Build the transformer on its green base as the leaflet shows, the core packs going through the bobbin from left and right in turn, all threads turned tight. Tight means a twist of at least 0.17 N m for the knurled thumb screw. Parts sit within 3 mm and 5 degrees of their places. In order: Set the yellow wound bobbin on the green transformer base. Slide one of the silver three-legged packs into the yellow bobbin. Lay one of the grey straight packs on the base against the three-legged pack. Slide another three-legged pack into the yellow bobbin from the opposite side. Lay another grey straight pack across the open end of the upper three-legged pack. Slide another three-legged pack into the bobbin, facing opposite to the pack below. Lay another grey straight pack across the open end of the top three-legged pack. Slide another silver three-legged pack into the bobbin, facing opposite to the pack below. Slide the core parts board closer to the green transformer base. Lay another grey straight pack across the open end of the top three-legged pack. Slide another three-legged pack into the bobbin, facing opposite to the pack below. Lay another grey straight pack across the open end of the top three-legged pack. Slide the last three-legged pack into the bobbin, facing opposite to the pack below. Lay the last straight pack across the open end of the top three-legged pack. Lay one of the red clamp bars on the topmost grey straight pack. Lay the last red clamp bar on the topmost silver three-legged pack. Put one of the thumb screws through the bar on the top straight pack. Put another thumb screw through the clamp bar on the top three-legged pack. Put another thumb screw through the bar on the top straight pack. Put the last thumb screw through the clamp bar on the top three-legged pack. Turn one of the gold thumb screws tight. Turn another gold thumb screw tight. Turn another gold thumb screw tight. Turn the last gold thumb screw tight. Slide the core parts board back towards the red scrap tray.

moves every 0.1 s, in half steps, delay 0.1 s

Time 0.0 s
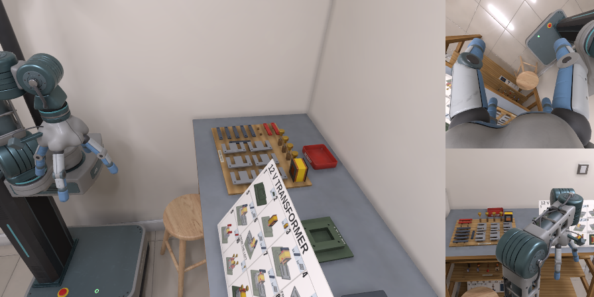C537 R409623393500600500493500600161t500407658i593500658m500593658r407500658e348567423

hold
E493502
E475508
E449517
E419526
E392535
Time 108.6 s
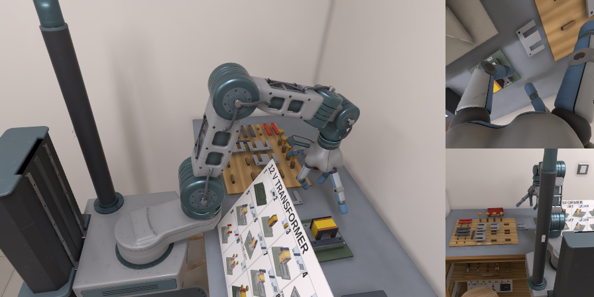C537 R575649414498600509587497549032t500476658i624500638m500526658r376500638e509564390

R537512551496426492500t500510495i497500503m500484492r503500503
R538518548496428494500t500501500i501500500m500497499r499500500
R536524547496428494500t500512495i497500502m500483492r503500503
R535532546498430495500t500518490i496500503m500474484r504500504
R533536546497434497500t500524483i493500506m500466473r507500506
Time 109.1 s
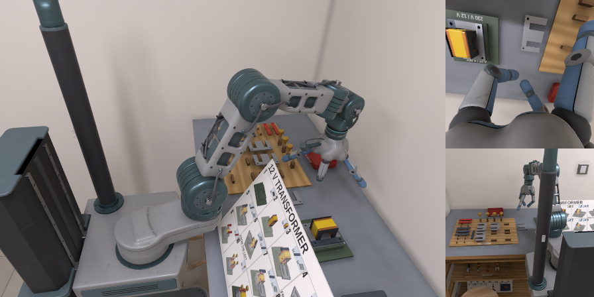C537 R585653426499600504538497592008t500486655i623500639m500513654r377500639e521570397

R528540540497442497500t500492505i503500498m500510506r498500498
R524546534497450497500t500492504i501500500m500510505r498500498
R519546524497462497500t500492504i498500501r500500499
R514544515499474497500i503500497r497500497
R507536511501486498500t500507497i500500499m500490495r501500501
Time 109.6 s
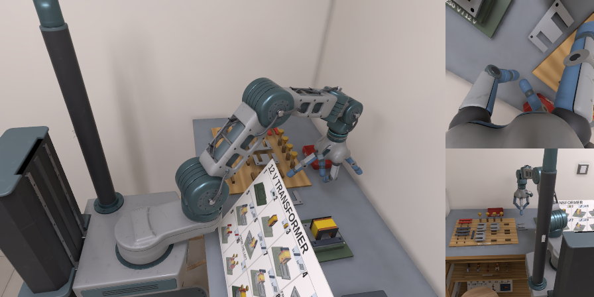C537 R592664436499600500489500599009t500485656i620500642m500512655r379500641e530578405

R502528505500492500500t500516491i495500504m500477486r504500503
R502518501t500523485i493500505m500468476r507500505
R502512501t500515490i493500505m500478483r507500505
R500506500t500508495i493500505m500487491r507500505
R500504500t500502499i493500505m500496497r507500505
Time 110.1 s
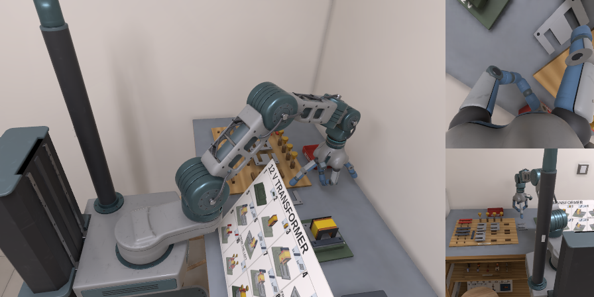C537 R593671438499600500481500598000t500492652i615500645m500504650r384500644e533581406

R500502500t500496502i493500505m500505502r507500505
Rt500492504i493500504m500511505r507500505
Ri493500504r507500504
Rt500500499i498500501m500501500r503500502
Rt500512493i501500500m500483490r499500500
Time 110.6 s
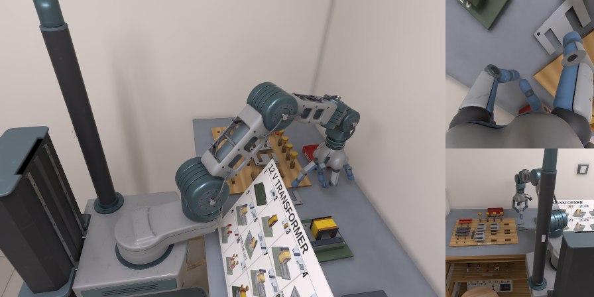C537 R593672438500600500481500598009t500485656i605500652m500512654r394500651e533581406

Rt500522486i501500500m500469477r499500500
Rt500521486i497500502m500470476r503500502
Rt500513491i492500504m500480484r507500504
Rt500507495m500488491r508500504 B498500500
Rt500502499i492500504m500496497r508500504 B489500500
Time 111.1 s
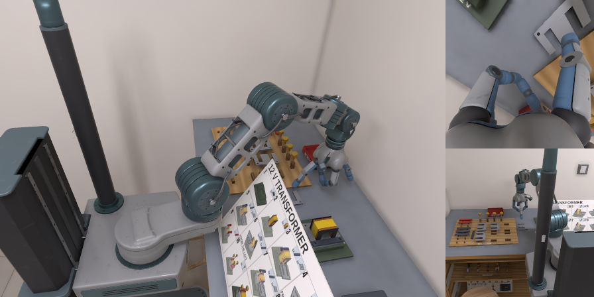C537 R593672438500600500481500598000t500492652i603500653m500504650r396500653e533581406

Rt500496502i492500503m500504502r508500504 B475500499
Rt500491505i492500503m500512506r507500503 B461500499
Ri501500499r499500499 B451500499
Rt500501499i511500495m500499499r491500495 B445500499
Rt500516490i513500494m500478485r488500494 B444500499
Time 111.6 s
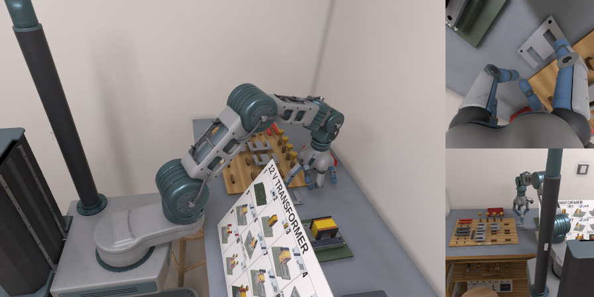C537 R575672434499600500481500598012t500483656i593500657m500514655r405500657e511582403

Rt500526482i508500496m500465471r493500496 B447500499
Rt500520487i501500500m500472477r500500499 B456500500
Rt500513492i492500504m500480485r507500503 B469500500
R504502499500500500500t500508496i492500504m500488492r508500504 B484500500
Rt500502499i492500504m500496497r508500504
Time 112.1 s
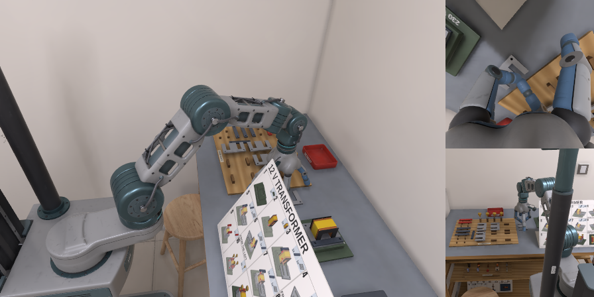C537 R552671431500600500481500598000t500491651i602500654m500504649r399500653e492581400

Rt500496502i492500503m500504502r508500503
R500502500t500491505i492500503m500513506r508500503
Rt500491504i501500499r498500500
Rt500499500i511500495m500501500r489500495
Rt500515491i515500493m500479487r485500493
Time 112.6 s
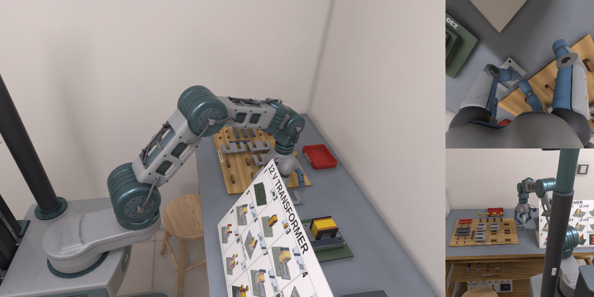C537 R551672430500600500482500598011t500483656i591500658m500513653r409500658e491581399

Rt500526483i509500496m500465473r491500496
Rt500521486i501500499m500471477r499500499
Rt500514491i493500503m500480484r508500504
Rt500508495i492500504m500488491r508500504
Rt500503499i492500504m500496497r508500504
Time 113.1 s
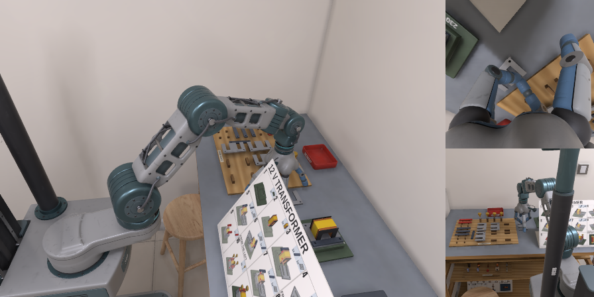C537 R551672430500600500481500598000t500491651i601500654m500503648r399500654e491581399

Rt500497502i492500503m500504502r508500503
Rt500491504i492500503m500512506r508500503
Rt500491504i501500500m500513506r499500500
Rt500501500i511500495m500501500r489500495
Rt500516491i515500493m500479486r486500493
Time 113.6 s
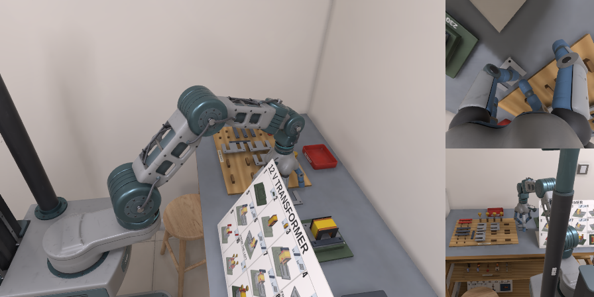C537 R551672430500600500481500598010t500484655i590500659m500512653r409500659e491581399

Rt500526483i509500496m500465473r491500496
Rt500520487i502500499m500471478r498500499
Rt500513491i493500503m500480485r507500503
Rt500508495i492500504m500488491r508500504
Rt500502499i492500504m500496497r508500504
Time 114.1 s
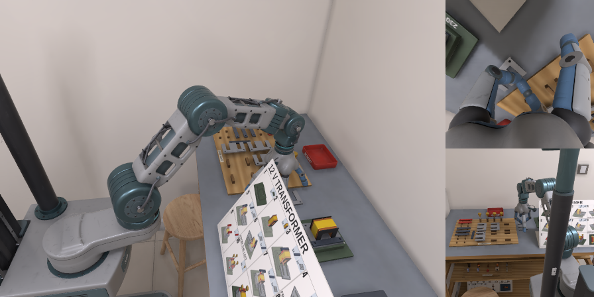C537 R551672430500600500481500598000t500491651i601500654m500504648r399500654e491581399

Rt500496502i492500503m500504502r508500503
Rt500491504i492500503m500512506r508500503
Rt500491504i501500499m500513506r499500499
Rt500501500i511500495m500501500r489500495
Rt500516491i515500493m500479486r485500493
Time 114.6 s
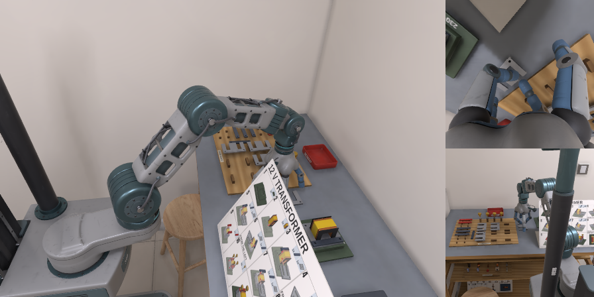C537 R551672430500600500482500598010t500483655i590500659m500512653r410500659e491581399

Rt500526483i509500496m500465473r491500496
Rt500520487i502500499m500471478r498500499
Rt500512492i492500504m500482486r508500504
Rt500507496i492500504m500490493r508500504
Rt500501499i492500504m500498498r508500504
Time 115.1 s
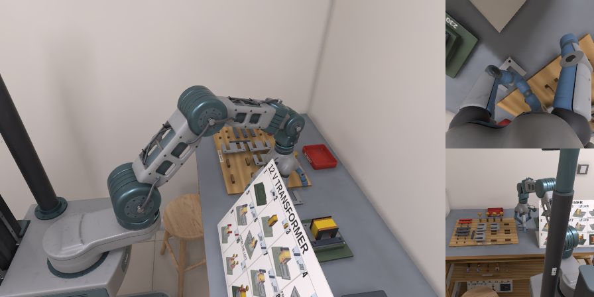C537 R551672430500600500482500598000t500491651i601500654m500503648r399500654e491581399

Rt500495502i492500503m500506503r508500503
Rt500490505i492500503m500514507r508500503
Ri503500499r497500499
Rt500505498i512500494m500494497r488500494
Rt500520488i514500494m500473482r486500494
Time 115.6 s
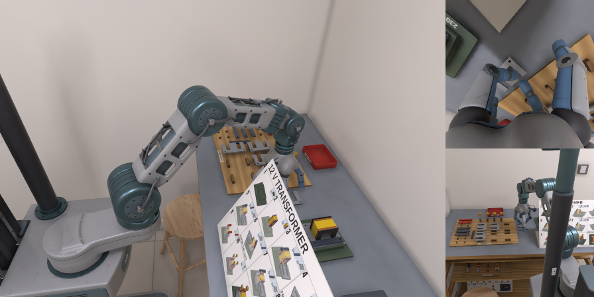C537 R551672430500600500482500598015t500482656i592500658m500515654r408500658e491581399

Rt500526483i507500496m500465473r493500496
Rt500517488i501500500m500475480r499500500
Rt500511493i492500504m500483487r507500504
Rt500506496m500491493r508500504
Rt500500499i492500504m500499499r508500504
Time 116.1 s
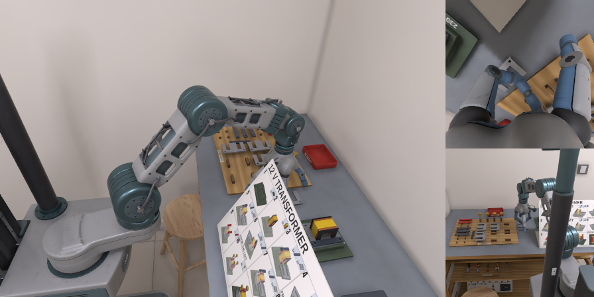C537 R551672430500600500482500598000t500491651i601500654m500504648r399500654e491581399

Rt500494503i492500503m500507503r508500503
Rt500490505i495500502m500514507r505500502
Ri504500498r496500498
Rt500505498i513500494m500494497r488500494
Rt500520488m500473481r487500494
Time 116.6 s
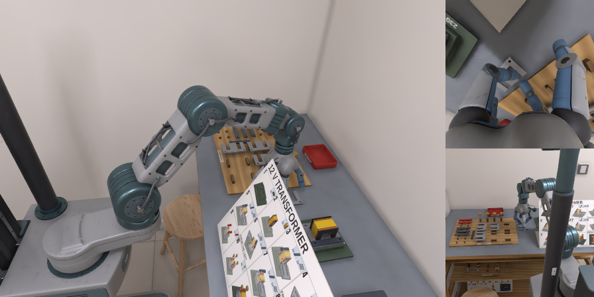C537 R551672430500600500481500598013t500482656i592500658m500514654r408500659e491581399

Rt500526483i506500497m500465472r493500497
Rt500518488i499500500m500475480r501500500
Rt500512493i494500503m500483487r506500503
Rt500506496i492500504m500490493r508500504
Rt500501500i492500504m500498499r508500504
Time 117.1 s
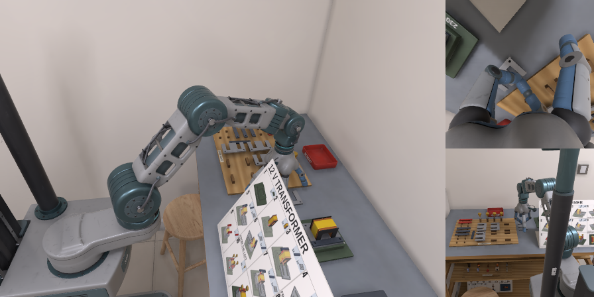C537 R551672430500600500482500598000t500491651i600500654m500503648r400500655e491581399

Rt500495502i492500503m500506503r508500503
Rt500490505i494500502m500514507
Ri503500498r497500498
Rt500503499i513500494m500496498r488500494
Rt500519489i514500494m500475483r487500494
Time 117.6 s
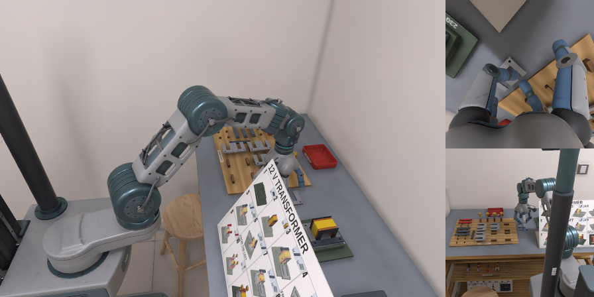C537 R551672430500600500482500598013t500482655i591500658m500514653r409500658e491581399

Rt500526483i508500497m500465473r493500497
Rt500518487i499500500m500474479r499500500
Rt500512492i494500503m500483487r508500504
Rt500506497i492500504m500491494
Rt500501500i492500504m500499499r508500504
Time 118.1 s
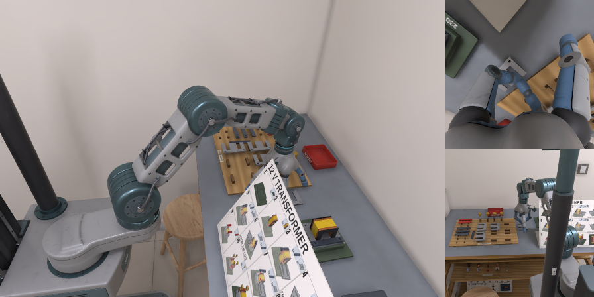C537 R551672430500600500482500598000t500491651i599500655m500503648r401500655e491581399

Rt500494503i492500503m500507504r508500503
Rt500490505i495500502m500514507
Ri504500498r496500498
Rt500504498i512500494m500496497r487500494
Rt500519489i513500494m500475483r486500493
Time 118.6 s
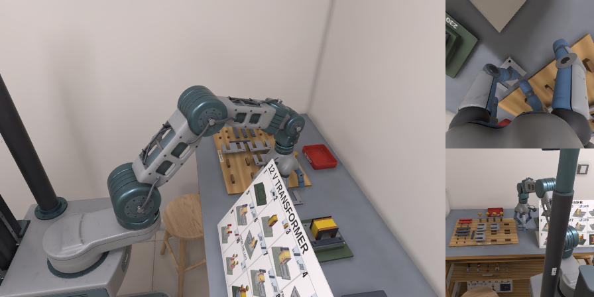C537 R551672430500600500482500598013t500482656i592500658m500514654r409500659e491581399

Rt500526482i507500497m500465472r493500496
Rt500518487i499500500m500474479r501500500
Rt500511493i494500503m500483488r508500504
Rt500506497i492500504m500491494
Rt500500501i492500504m500499499r508500503
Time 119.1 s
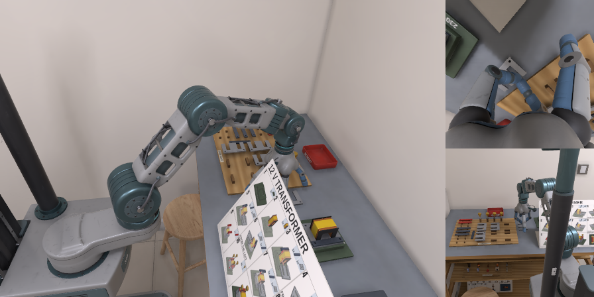C537 R551672430500600500482500598000t500491651i600500654m500503647r400500654e491581399

Rt500494503i492500503m500507504r508500503
Rt500490505i495500502m500514507r508500503
Rt500491504i504500498r496500499
Rt500504498i512500494m500495498r487500494
Rt500519489i513500494m500475483r485500494
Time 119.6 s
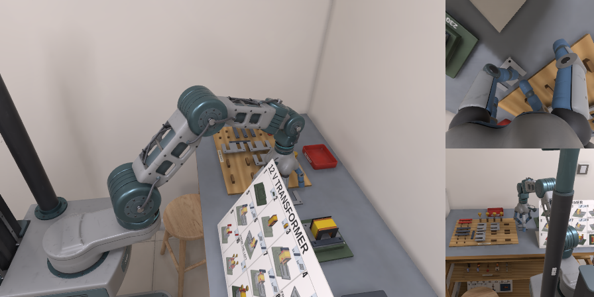C537 R551672430500600500482500598013t500482656i592500658m500514653r410500658e491581399

Rt500526483i507500497m500465473r492500496
Rt500518487i499500500m500474479r500500501
Rt500512492i494500503m500482487r506500503
Rt500506496i492500504m500490493r508500504
Rt500501499i492500504m500498498r508500504
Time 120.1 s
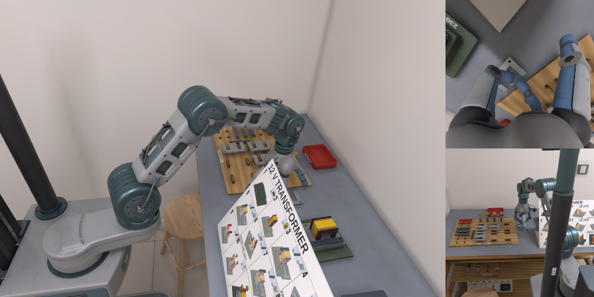C537 R551672430500600500482500598000t500491651i601500654m500503648r399500654e491581399

Rt500495503i492500503m500506503r508500503
Rt500490505i494500502m500514507
Ri503500498r498500498
Rt500505498i512500494m500495497r489500494
Rt500520488i513500494m500474482r488500494
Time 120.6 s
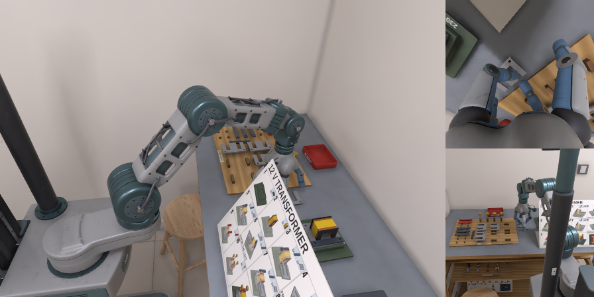C537 R551672430500600500481500598013t500482656i591500658m500514653r408500658e491581399

Rt500526483i507500497m500465473r493500497
Rt500517488i500500501m500475480r500500501
Rt500512492i492500504m500483487r507500503
Rt500506496m500490493r508500504
Rt500500499i492500504m500498499r508500504
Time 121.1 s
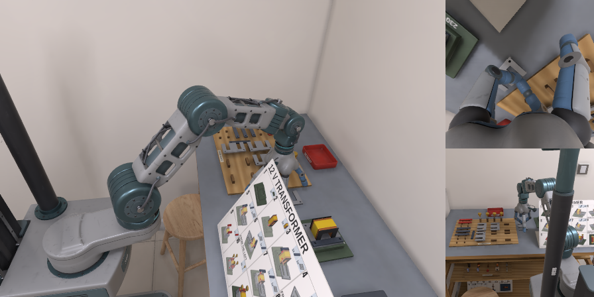C537 R551672430500600500482500598000t500491651i601500655m500503648r400500655e491581399

Rt500495502i492500503m500506503r508500503
Rt500490505m500515507r507500503
Ri503500498r497500498
Rt500505498i513500494m500495497r487500494
Rt500520488m500474482r486500493
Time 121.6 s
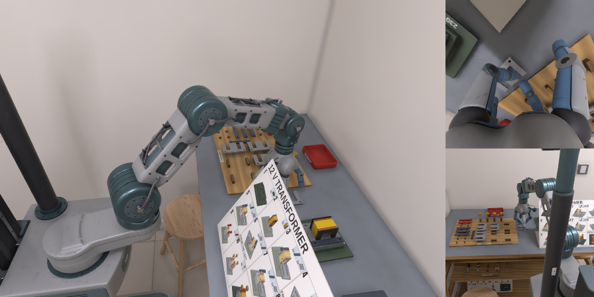C537 R551672430500600500482500598013t500482656i591500659m500514653r410500659e491581399

Rt500526483i507500497m500465473r492500497
Rt500517488i500500499m500475480r499500500
Rt500511493i493500503m500484488r508500504
Rt500505497i492500504m500492494r508500504
Rt500499501i492500503m500499500r508500504
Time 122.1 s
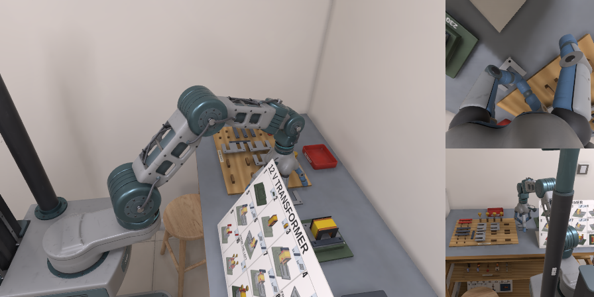C537 R551672430500600500482500598000t500491651i600500654m500504648r399500654e491581399

Rt500494503i492500503m500508504r508500503
Rt500490505i494500502m500514507r504500501
Ri506500498r496500498
Rt500505497i514500494m500493496r487500494
Rt500520488m500473482r487500494
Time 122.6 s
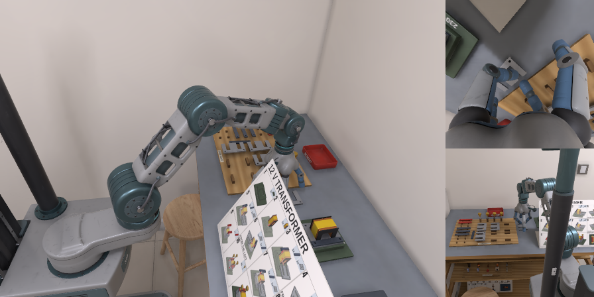C537 R551672430500600500482500598014t500482656i591500658m500515653r408500658e491581399

Rt500526483i506500497m500465473r494500497
Rt500517489i499500500m500475481r501500500
Rt500511493i492500504m500484488r507500504
Rt500505497i492500504m500492494r508500504
Rt500500501i492500504m500500499r508500504
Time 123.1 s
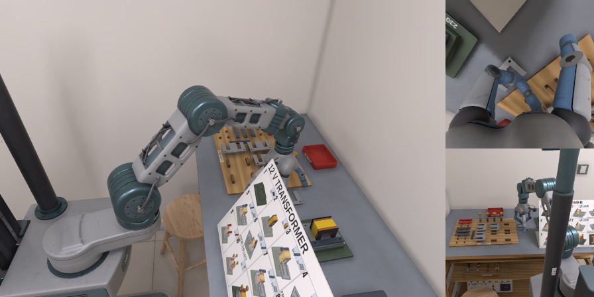C537 R551672430500600500482500598000t500491651i600500654m500503648r400500654e491581399

Rt500494503i492500503m500508504r508500503
Rt500490505i495500502m500514507r504500501
Ri505500498r495500498
Rt500505497i513500494m500493496r487500494
Rt500520488i513500494m500473481r487500494
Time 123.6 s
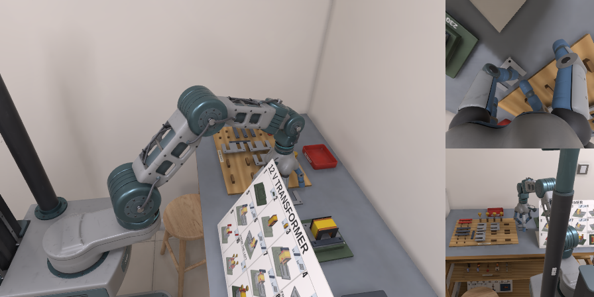C537 R551672430500600500482500598014t500482656i592500658m500514653r408500658e491581399

Rt500526483i506500497m500465473r494500497
Rt500517489i499500500m500475481r501500500
Rt500511494i492500504m500485489r507500503
Rt500505497m500493495r508500504
Rt500499501i492500504m500501500r508500504
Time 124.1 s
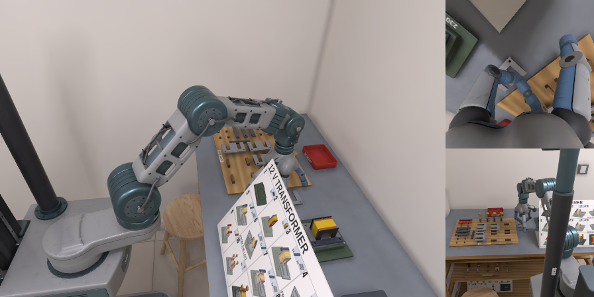C537 R551672430500600500482500598000t500491651i600500654m500503648r399500654e491581399

Rt500492504i492500503m500511505r508500503
R504504501t500486505i527500482m500517507r473500483
R509512503t500489504i525500485m500514506r475500485
R517522506t500502498i520500488m500497498r480500488
R525528507t500517491i502500499m500477486r499500499
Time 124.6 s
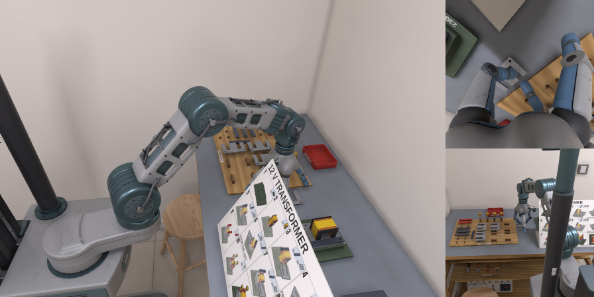C537 R553673431500600500482500598021t500478656i614500646m500518654r385500646e493584400

R520528505t500526484i494500504m500464474r506500504
R509526503i493500505m500472479r507500505
R502518501t500511493i493500505m500484488r507500505
R500512500t500506497i493500504m500492495r507500505
R500508500t500500501i493500504m500499500r507500504
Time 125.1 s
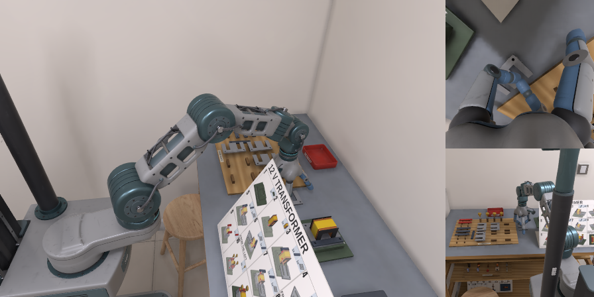C537 R556679432500600500481500598000t500490650i610500649m500502646r390500649e496588402

Rt500494503i492500504m500508504r508500504
Rt500489505i492500504m500516508r508500504
Rt500490505i492500504m500516508
Rt500504498i502500499m500496497r498500499
Rt500519489i505500498m500474482r496500497
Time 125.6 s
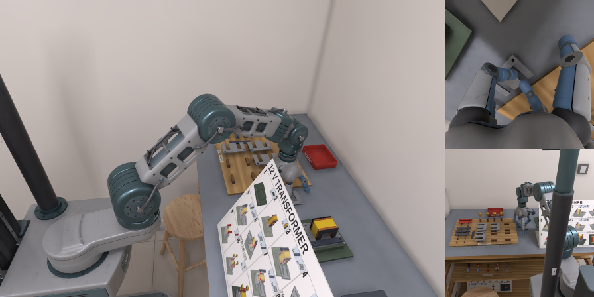C537 R556680432500600500481500598016t500480655i599500655m500515653r401500655e496588402

Rt500525484i504500498m500465474r497500498
Rt500517489i499500500m500475481r501500500
Rt500510493i493500503m500485489r507500503
Rt500505497i492500504m500493495r508500504
Rt500499500i492500503m500501500r508500503
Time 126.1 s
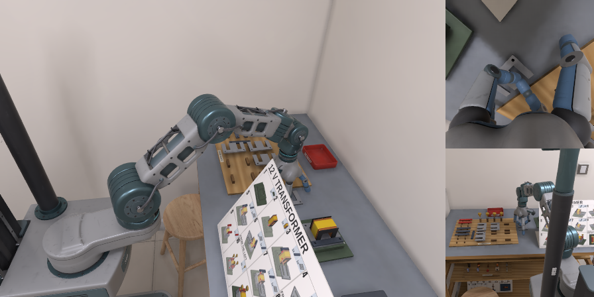C537 R556680432500600500482500598000t500490650i600500654m500502647r400500654e496588402

Rt500494503i492500503m500509504r508500503
Rt500489506i492500503m500516508r508500503
Rt500490505i503500499m500515508r497500499
Rt500505498i512500495m500494497r488500495
Rt500520488i514500494m500473482r486500494
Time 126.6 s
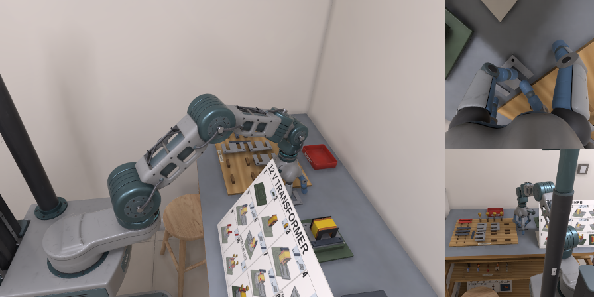C537 R556680432500600500482500598018t500479656i591500658m500517654r409500658e496588402

Rt500525484i508500497m500465474r493500497
Rt500516489i501500500m500476482r499500500
Rt500509495i492500504m500487491r508500504
Rt500503498m500495496
Rt500498501i492500504m500502501r508500504
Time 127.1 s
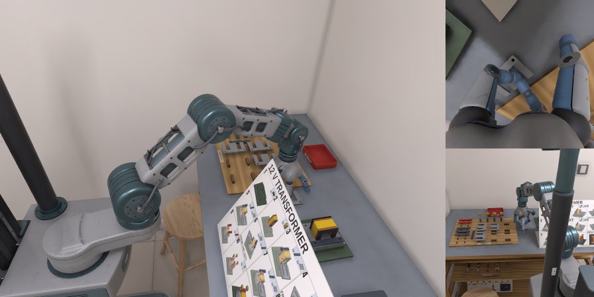C537 R556680432500600500482500598000t500490650i600500655m500503647r400500655e496588402

R500498500t500494503i494500503m500507504r506500503
R500492500500496500500t500492504i503500499m500511505r497500499
R503484499500492500500t500486505i515500492m500519507r481500490
R506486500500474500500t500484504i524500485m500523507r478500488
R511492500500452500500i521500487r474500482
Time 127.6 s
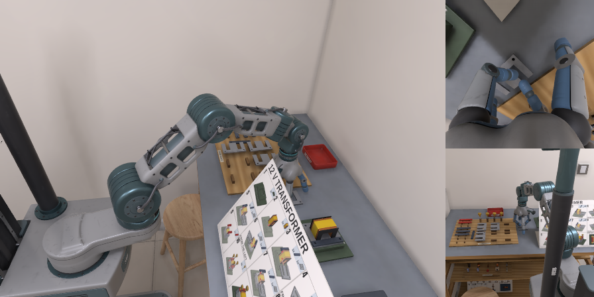C537 R556679432500600500479500598013t500481655i597500657m500513652r403500656e496588401

R515496501500428500500i514500490
R518498502500414500500t500499500i512500491m500504501
R519502500500416500500m500501501r495500495
R516506502500426500500t500501500
R512506502501442498500m500499500
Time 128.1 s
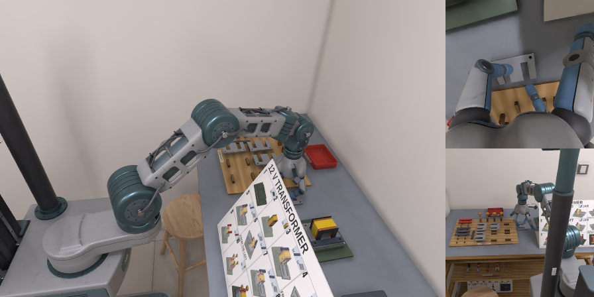C537 R560678432500600500425500567042t500469657i622500640m500530657r377500639e499591400

R508508501500458500500m500499500
R504510499500476500500t500501500
R503512499m500499500
Rm500499500
R500502500
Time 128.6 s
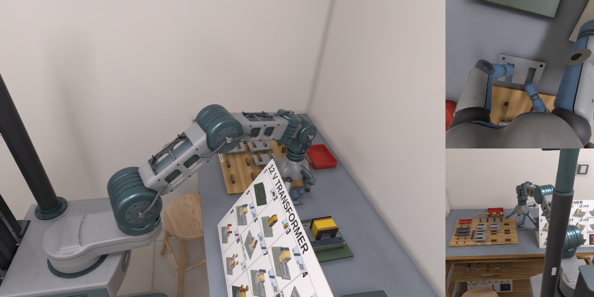C537 R562680432500600500408500538040t500471657i624500639m500530657r376500638e501594400

hold
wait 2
R500502500
R500506500
R500508500
R500508500
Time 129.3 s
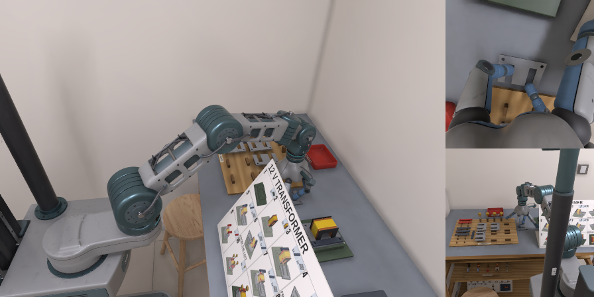C537 R562682432500600500408500539039t500471657i624500639m500529657r376500638e501595400

R500508500
R500506500
R501504498
hold
R500502500
R500502500
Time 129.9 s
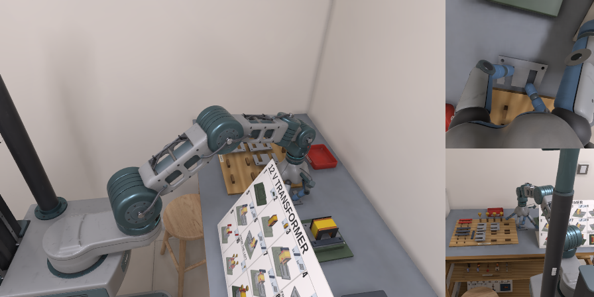C537 R562683432500600500408500539038t500472657i624500639m500529657r376500638e501595400

Rt500499501
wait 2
R501502498500506500500
R499502496500514500500
R496502492500524500500t500498501
R496500488500532500500
R494500487500542500500m500501501
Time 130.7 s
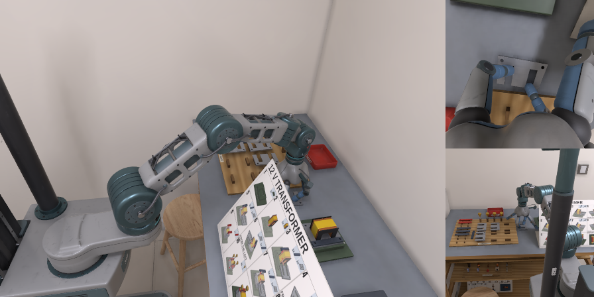C537 R562683431500600500412500547037t500472657i624500639m500528657r376500638e501594400

R494500487500552500500
R492502487500558500500
R492502487502560501500
R491502488502558501500
R489502490500558500500
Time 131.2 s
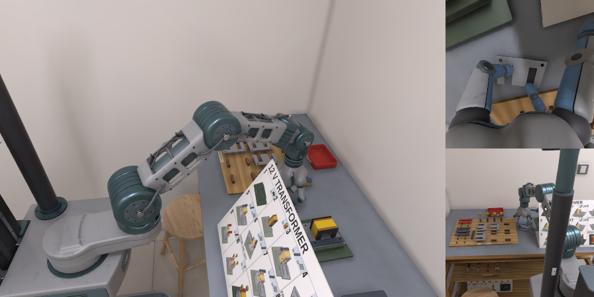C537 R560683428501600500443500582039t500471658i624500639m500529658r376500638e500591399

R486502491500558500500
R481502493499558502500
R479502493499558502500
R476502496500558500500
R474502495500558500500
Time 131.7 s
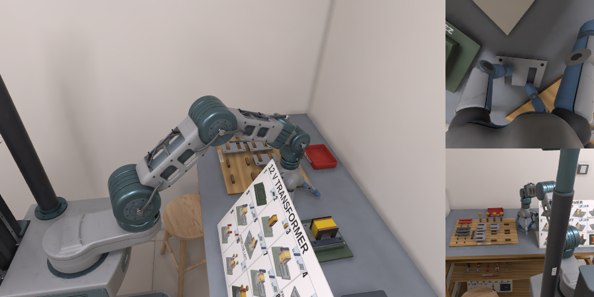C537 R556683426500600500493500600039t500471658i624500639m500529658r376500638e497587399

R472502495502554501500t500500499
R461502495502542501500
R450502493500528500500
R437500493499516502500m500500499
R431500493499510502500
